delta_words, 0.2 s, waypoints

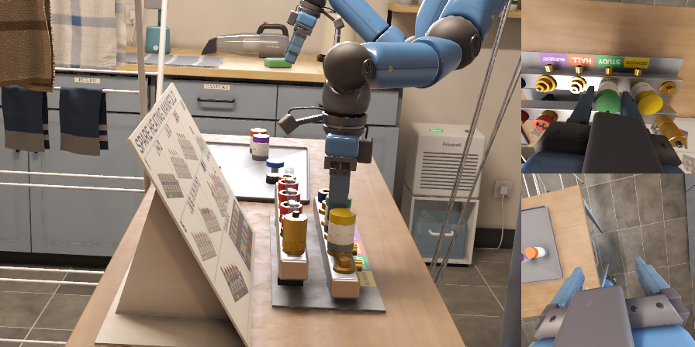R 94 265 2185, -34 94 1, 2 0 100, 94. L 141 380 1201, 0 100 0, -14 0 -99, 49. Base. Camera 1338, 1 27 96, 100 -5 0

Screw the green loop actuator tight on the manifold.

R right 0 L right 0 ccw 11 B500500500
